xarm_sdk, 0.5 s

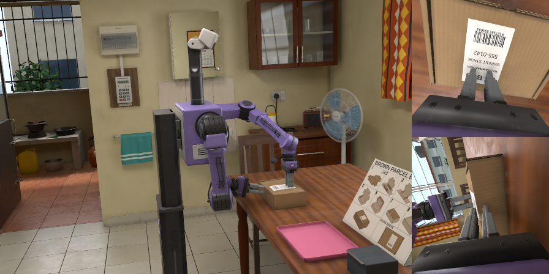R 343 25 830, 97 -11 -23, -23 0 -97, 13. L 491 24 843, 0 0 -100, 0 100 0, 21. Base. Camera -240 -1903 1476, 16 97 -18, 98 -17 -6
right.set_servo_cartesian([342.8, 25.4, 829.7, -103.0, -1.4, -96.4])
right.set_gripper_position(119)
left.set_servo_cartesian([490.7, 24.0, 842.9, -179.9, 0.0, 179.9])
left.set_gripper_position(187)
base.move(0.0, 0.0, 0.0)

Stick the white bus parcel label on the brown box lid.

right.set_servo_cartesian([355.1, 25.3, 805.7, -103.0, -1.4, -95.9])
left.set_servo_cartesian([491.0, 24.1, 839.9, -179.9, -0.1, 179.9])
left.set_gripper_position(190)
base.move(-0.1, 0.0, 0.0)
